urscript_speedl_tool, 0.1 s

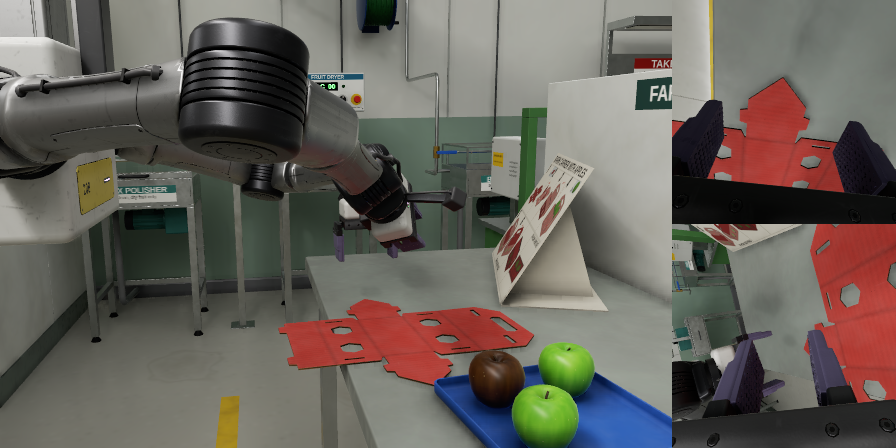R 115 177 906, 43 54 72, 2 79 -61, 40. L 55 258 1103, 0 100 0, 98 0 20, 94. Base. Camera 1209, 0 18 98, 100 2 0

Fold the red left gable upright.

speedl(in_tool([0.079, -0.029, 0.077, 0.48, -0.01, -0.56]), a=5) # right
rq_move(146) # right
speedl(in_tool([0.000, 0.000, 0.000, 0.00, 0.00, 0.00]), a=5) # left
rq_move(0) # left
set_base([0.000, 0.000, 0.00])
